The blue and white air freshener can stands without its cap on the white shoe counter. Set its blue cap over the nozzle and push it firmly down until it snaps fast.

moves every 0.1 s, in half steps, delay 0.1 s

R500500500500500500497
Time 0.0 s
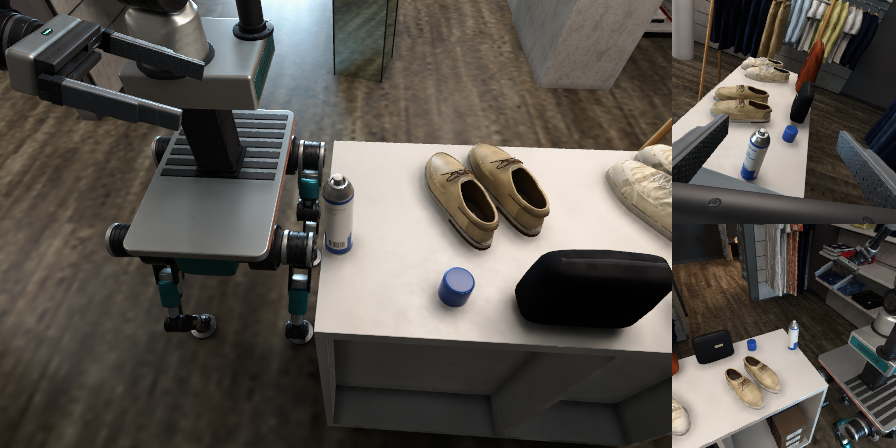C552 R454579363594535498504483402128e407489421

R512506496501502502500
R528516493504506507493
R553530490506512513500
R575542485509516518497
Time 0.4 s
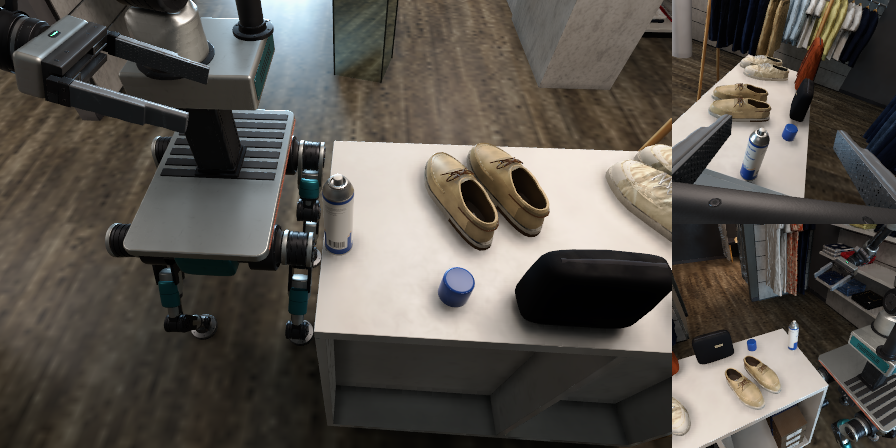C552 R456580363593537497503484401121e408489421

R593554481512520521500
R607562477513524527497
R617568476514526529500
R622570476515528531496
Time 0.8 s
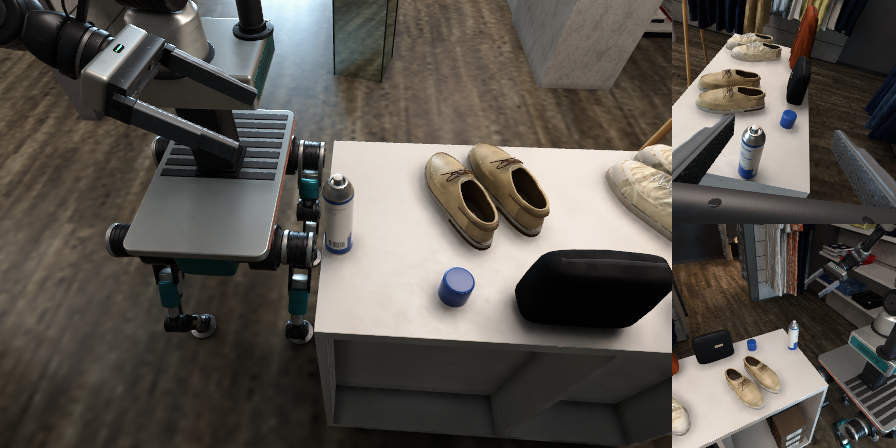C552 R472589359587549490493491401115e412488423

R622570476515528531500
R622570476515528531497
R622568476515528531500
R622570476514528529497
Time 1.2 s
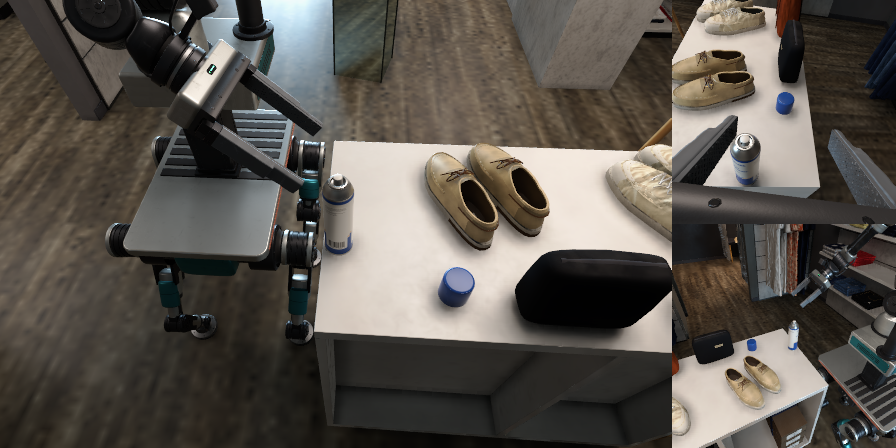C552 R492601355575564483479498402108e419488422

R618568477514528529500
R615568479514528529500
R609564477513526527496
R603562478512524525500
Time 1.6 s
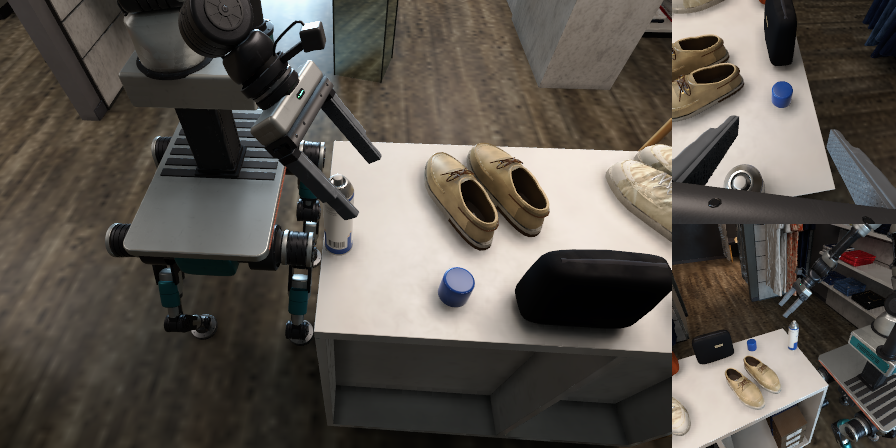C552 R511613352560578479464502407101e428492413

R599562478511524523497e637546493
R599568478512524525500e654556509
R599574478513526527497
R598582476511526528500
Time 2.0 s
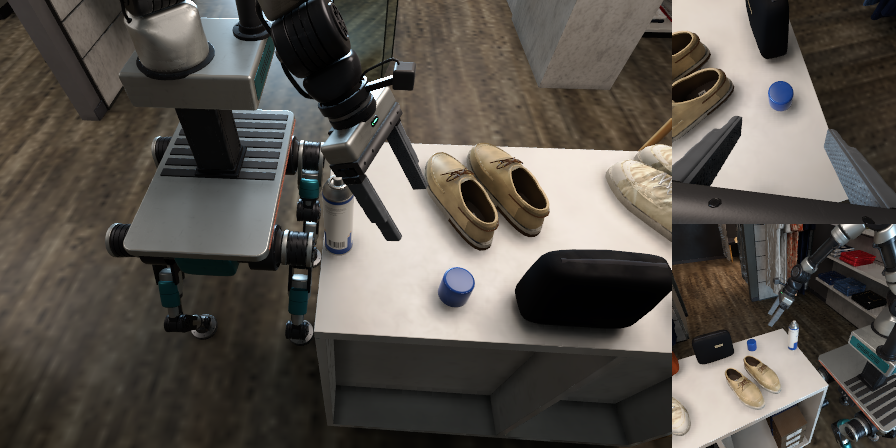C552 R528624348545587479452503412095e450499410

R596588477511526528496
R583588479509522522500
R571584481506516517497
R550574484
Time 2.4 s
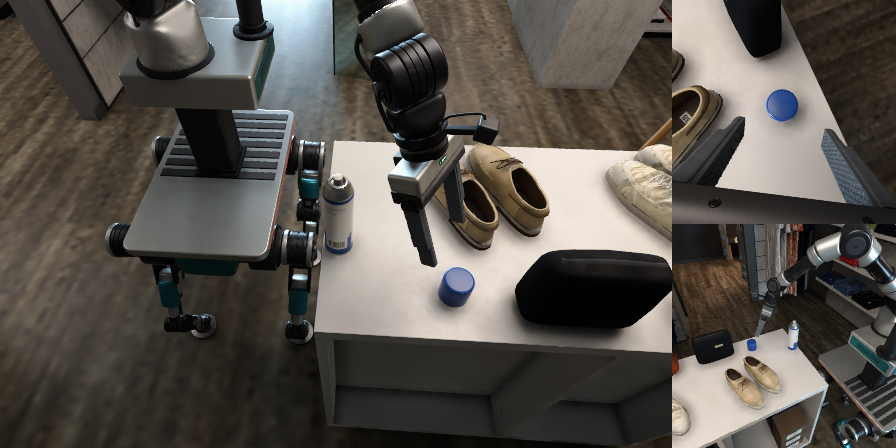C552 R543638345528594480440501420088e477516414

R536560487
R520540490500502500500
hold
R504506498
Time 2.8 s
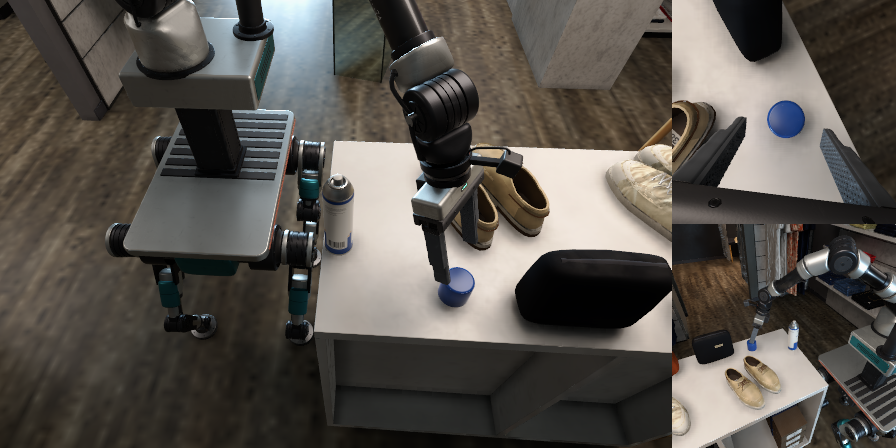C552 R549648343525595480438500421088e486528413

hold
hold
R503520496500500500496
R505538493500500500493
R509560487
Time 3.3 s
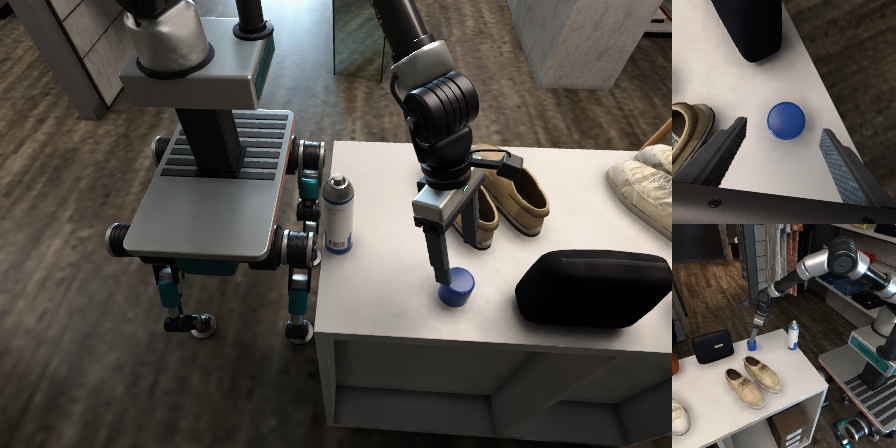C552 R550648342525595480438500422084e487530412

R513570485500500500496
R514570484
R515566486500500500497
R514554488
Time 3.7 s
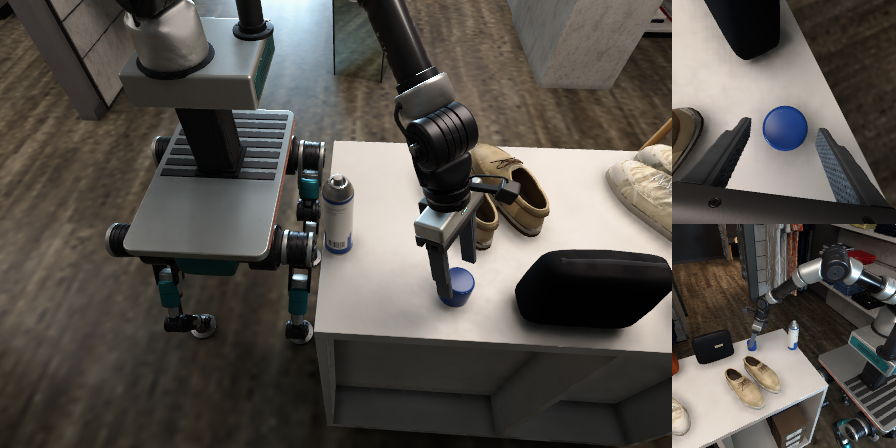C552 R551659340525595480438500422077e490538408

R512542492499500498491
R509526496
R504514498
hold
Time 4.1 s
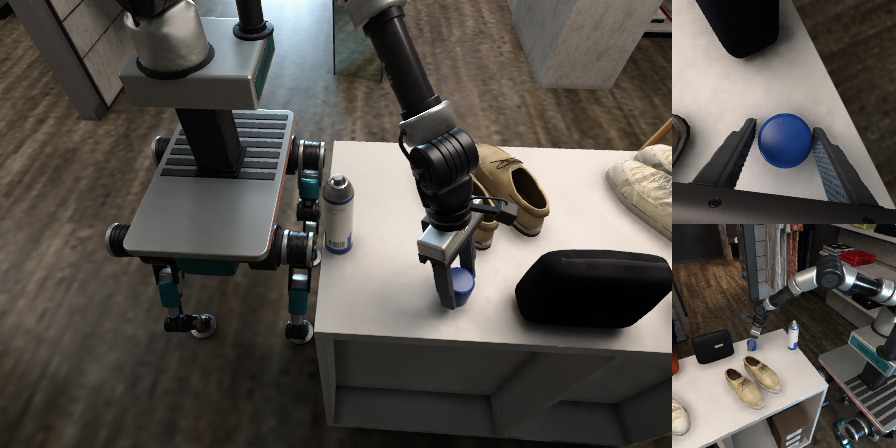C552 R554667338525595480438500422065e492545406

R499502498
hold
R499500498500500500486
R500500500
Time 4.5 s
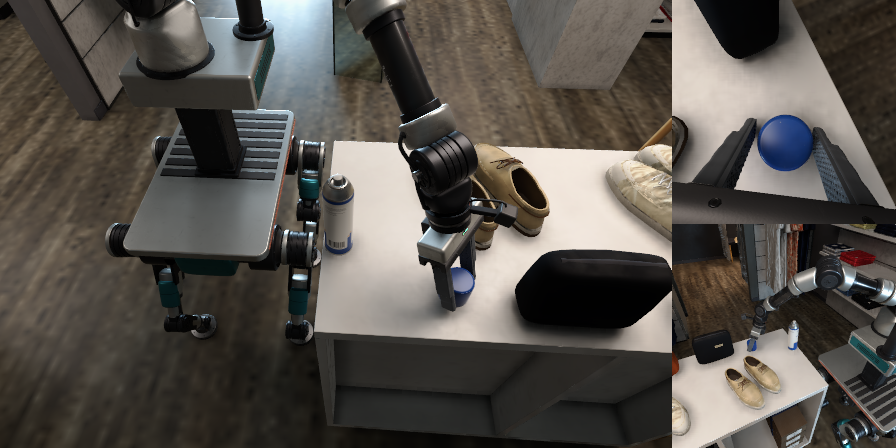C552 R554668338526595480438500422065e492545406

hold
hold
R500500500500500500496
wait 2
R500482500
R500462500
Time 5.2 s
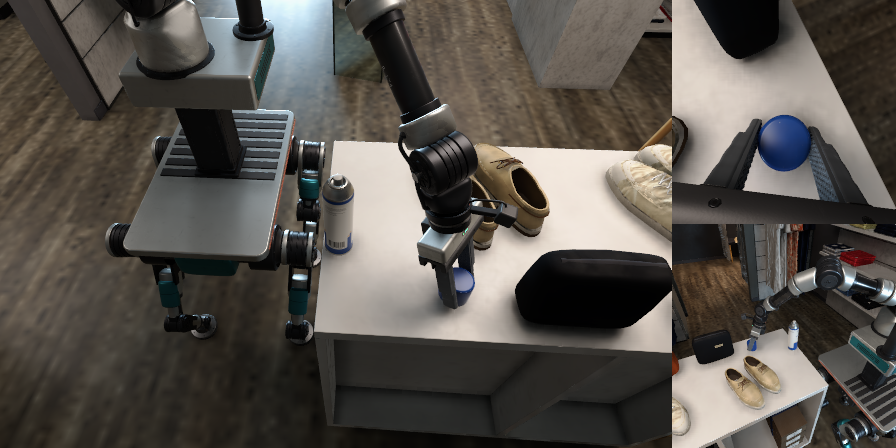C552 R554668338526595480438500422053e492545406

R496434502
R493412504
R484392508501502502500
R473378513501504502500
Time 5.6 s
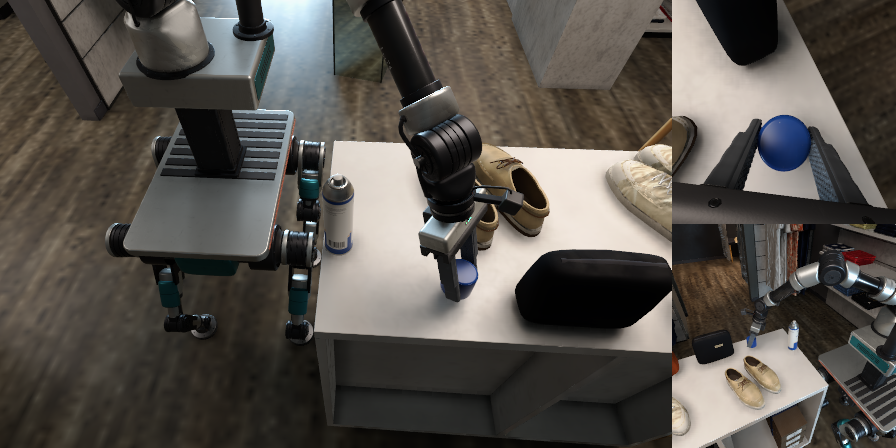C552 R553659338526594480438500422053e490539408

R459372520501506502500
R444374527500506500500
R430384534500508500500
R416396542
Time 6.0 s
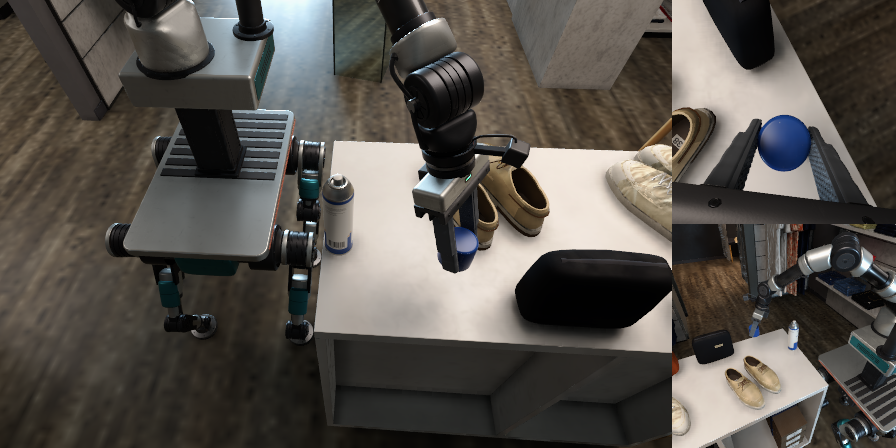C552 R548638341525594479436500423053e484524415

R405410547501506502500
R397422549501506502500
R397440549501506502500
R404454545501506502500
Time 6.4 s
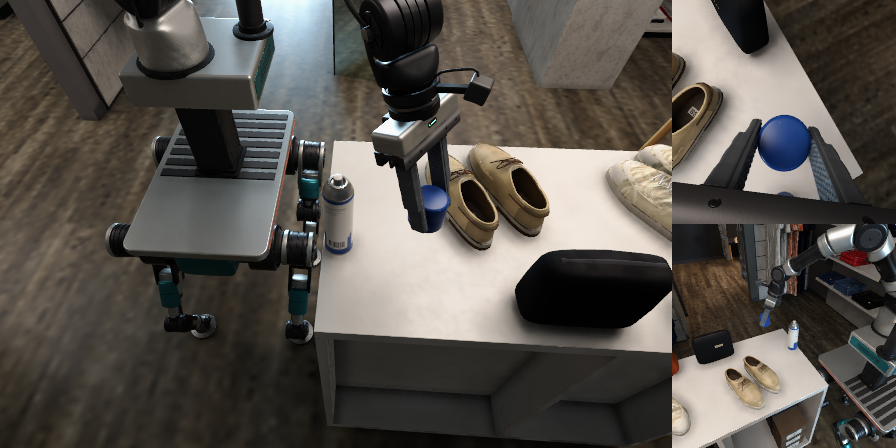C552 R533622348525594478433500426053e472507424

R421468539
R439478530
R464488518
hold
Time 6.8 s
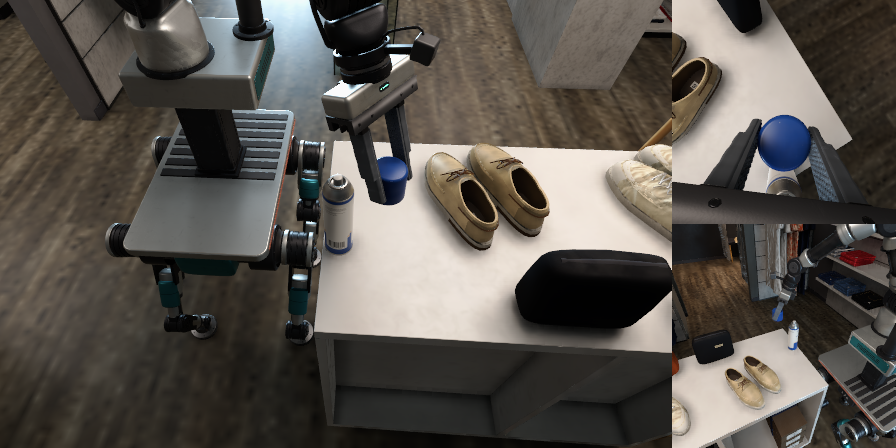C552 R519615355524594477431500427053e460497431

hold
R498500501
hold
hold
Re494498492
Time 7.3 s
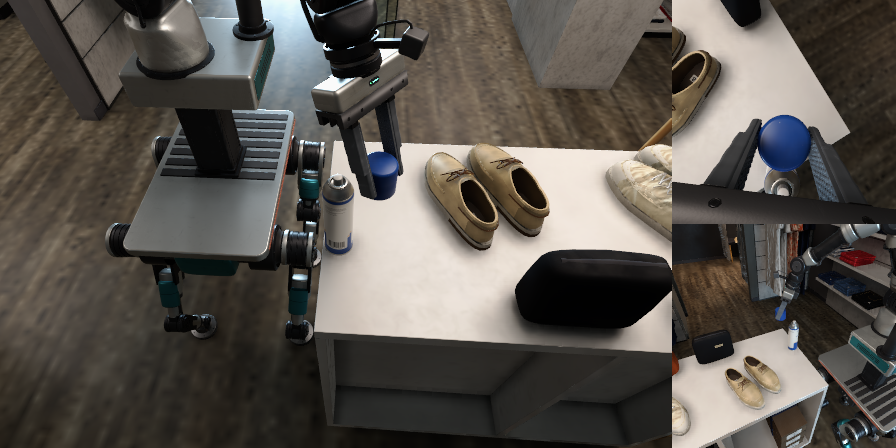C552 R516614356524595477431500427053e459496431

Re486496485
Re480494477
Re477494476
R498500501500498500500
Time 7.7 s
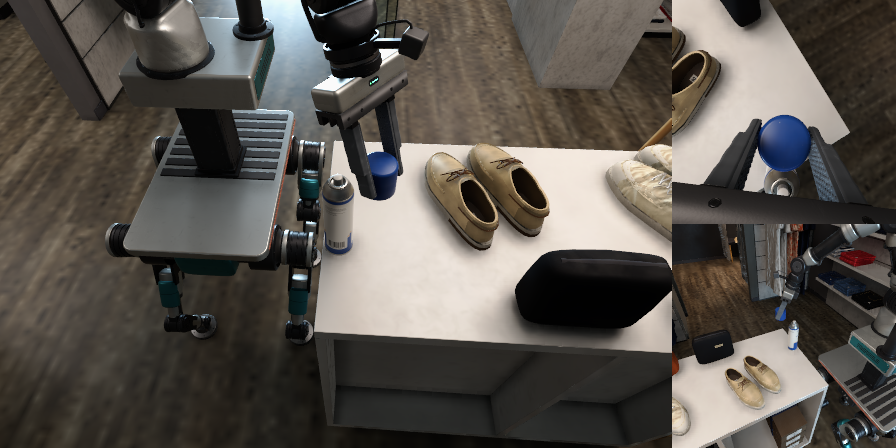C552 R516614356524595477431500427053e457496430

R488500508500492500500
R478500518500484500500
R468500525500476500500
R460498531502472499500
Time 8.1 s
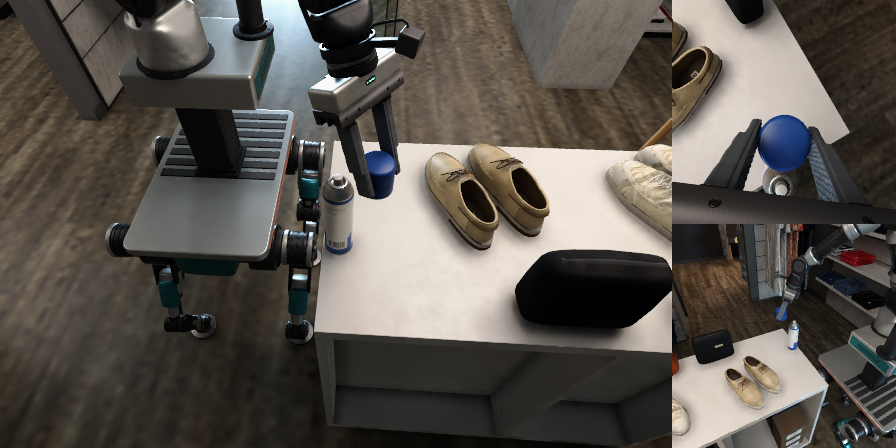C552 R515615357524595478434500425053e453494428

R452500535502466499500
R450504538502464499500
R450516538501470502500
R456528533501480502500
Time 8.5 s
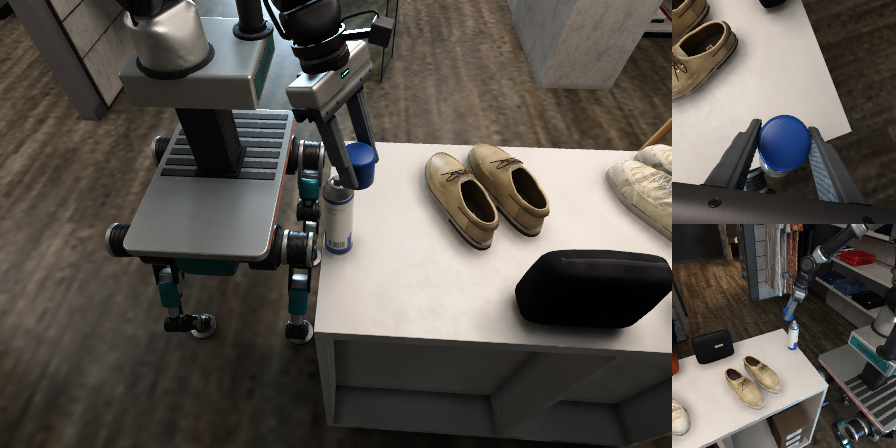C552 R507614363528594483449500414053e445491427

R469540522
R481546512
R494546505500498500500
R498542501
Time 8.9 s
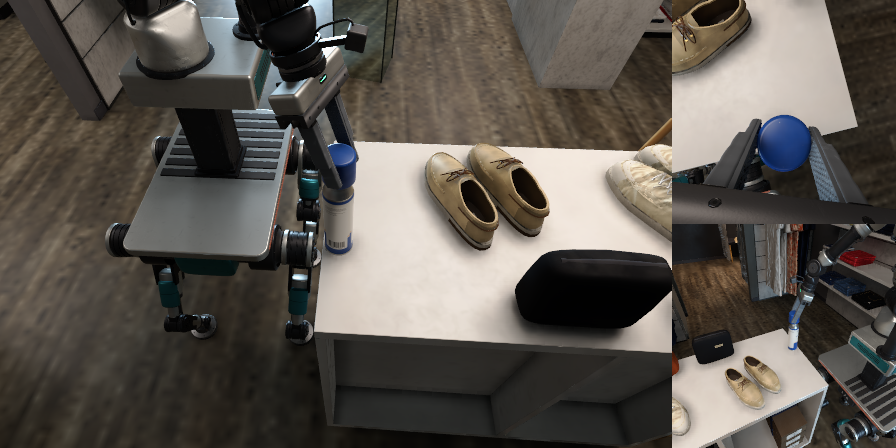C552 R501620367529595486456500410054e442491426

R500532500
R500524500
R500512500500500500504
hold
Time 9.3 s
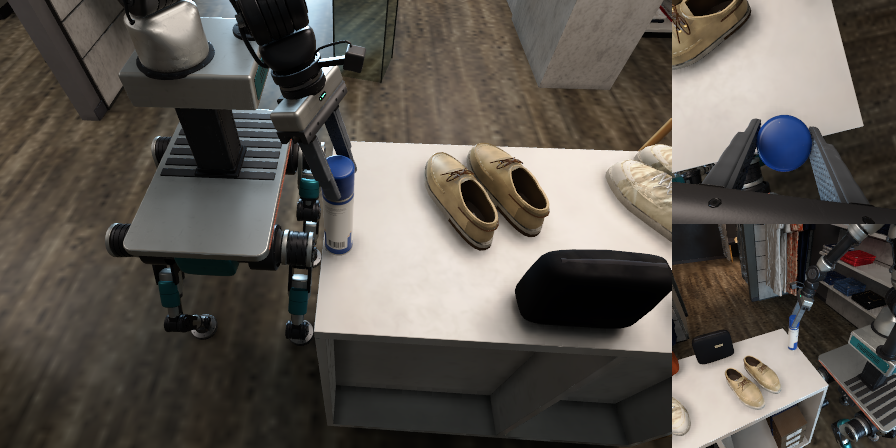C552 R501626367529595486457500410055e445492423

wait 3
R500506500500500500490
R500508500
R498514501
R498518501
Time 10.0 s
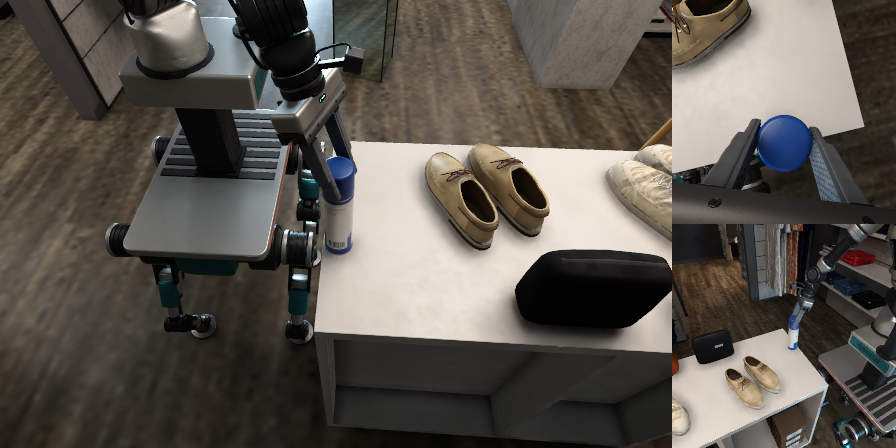C552 R501626367530594486457500410055e445493422

R498522501
R498526501
R498526501
hold
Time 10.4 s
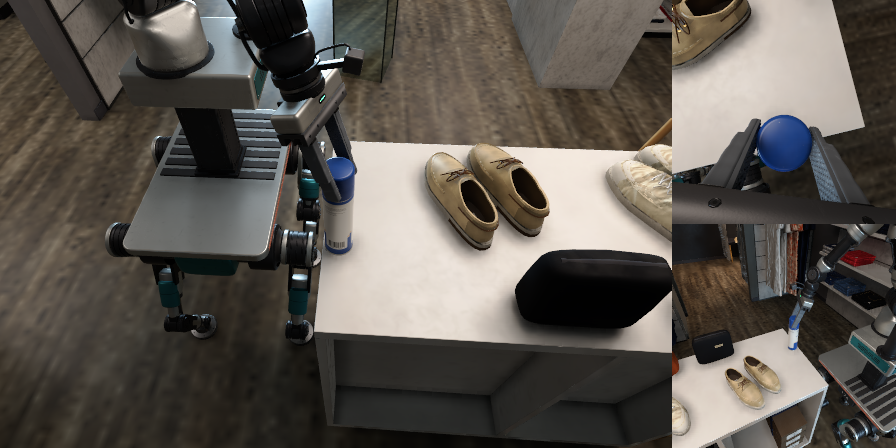C552 R501627367530594486457500410055e445493422

hold
R498518501
R498512501
R498506501
R500500500
R500496500
R500492500
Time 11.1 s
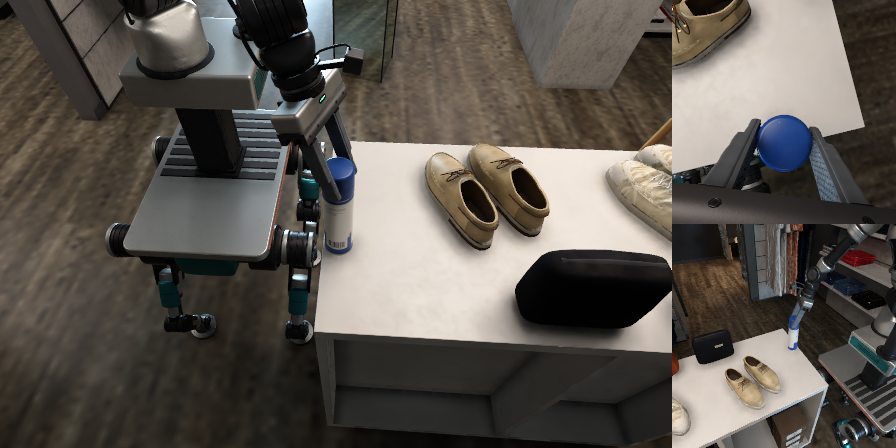C552 R501627367530594486457500410055e445493422

hold
hold
hold
hold
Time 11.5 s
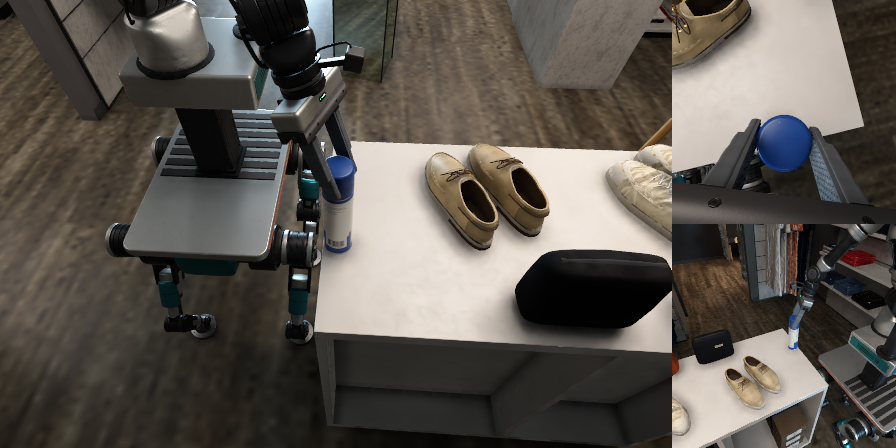C552 R501626367529595486457500410055e445492423

R500504500
R500508500
hold
R500504500500500500533
hold
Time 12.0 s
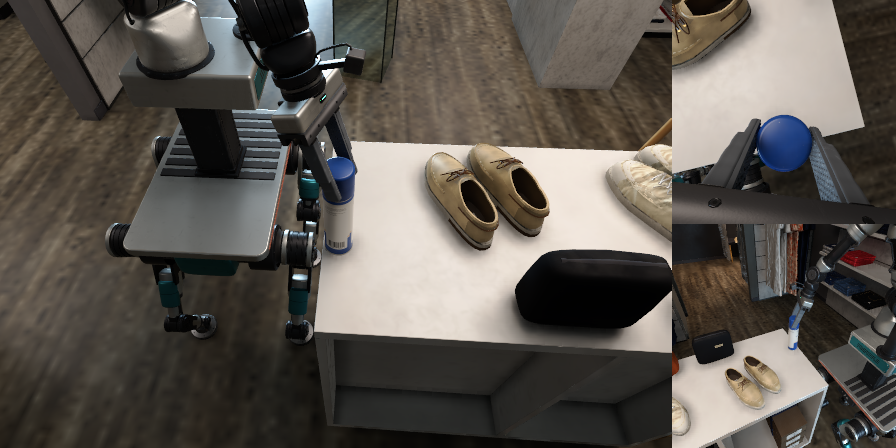C552 R501627367529595486457500410055e445493422

hold
hold
R498498501
R498480501
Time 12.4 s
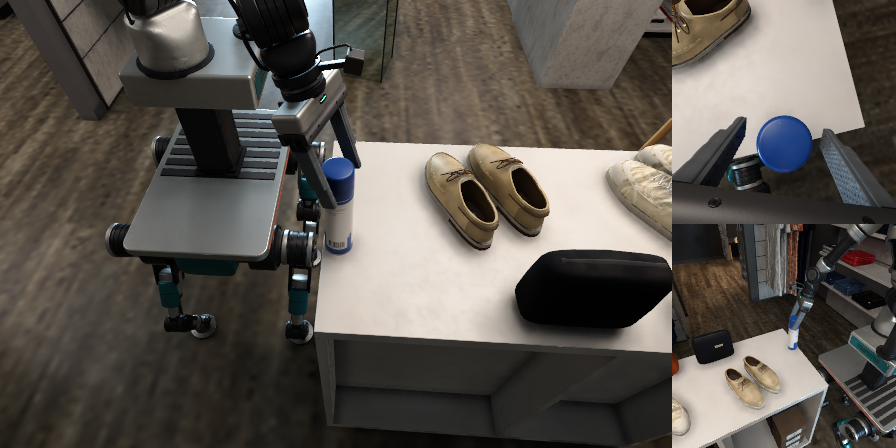C552 R501627367529595486457500410088e445493422

R498458501
R500430500
R500410500
R500400500e444478541
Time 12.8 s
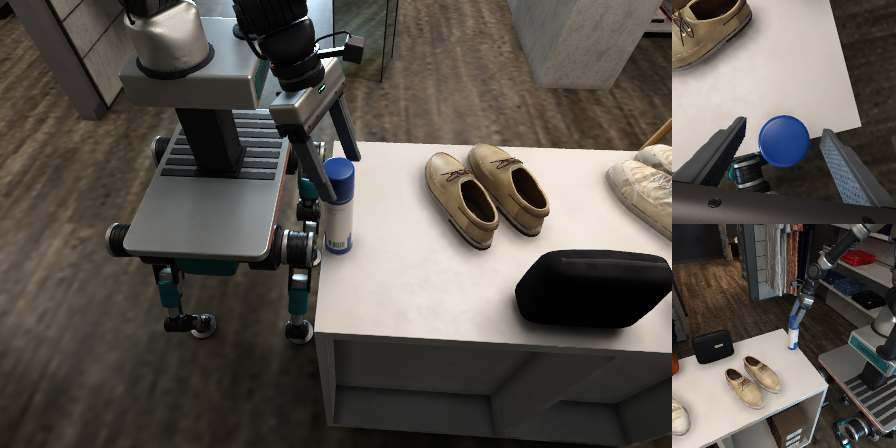C552 R501621367529595486457500410088e442491426

R498400501
R497414499
R499430498
R500456500
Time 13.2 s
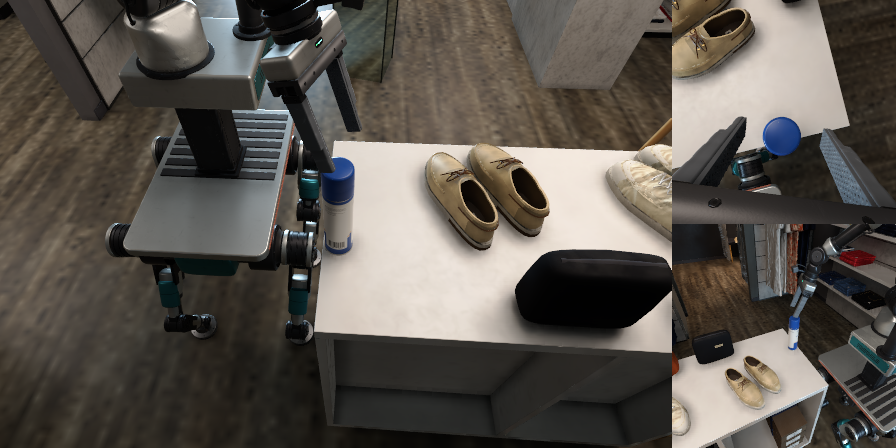C552 R501605367530594486457500410088e433487432

hold
hold
hold
hold
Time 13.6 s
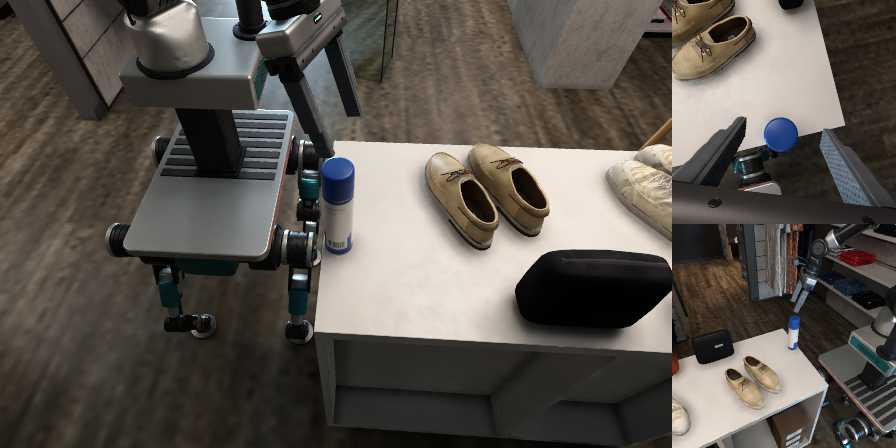C552 R501599367529595486457500410088e431487434

hold
hold
hold
hold
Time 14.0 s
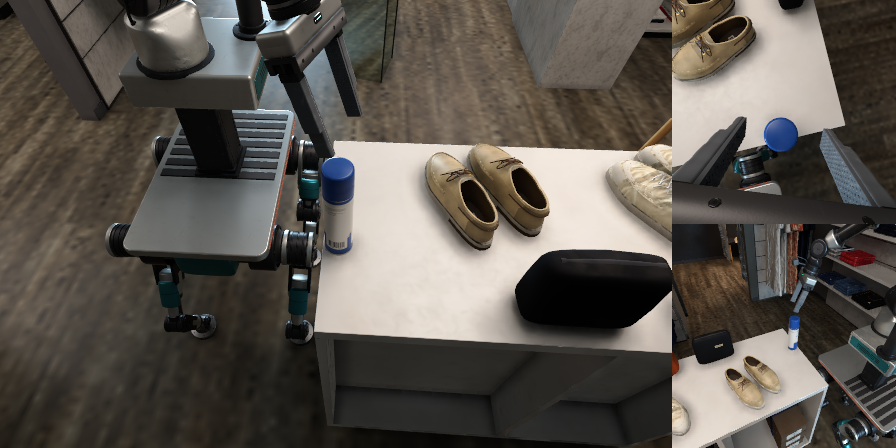C552 R501599367529595486457500410088e431487434

hold
hold
hold
hold
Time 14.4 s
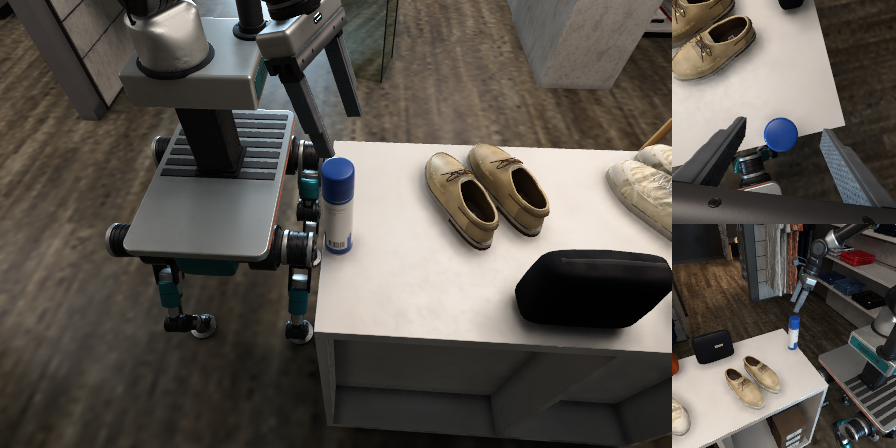C552 R501599367529595486457500410088e431487434

done
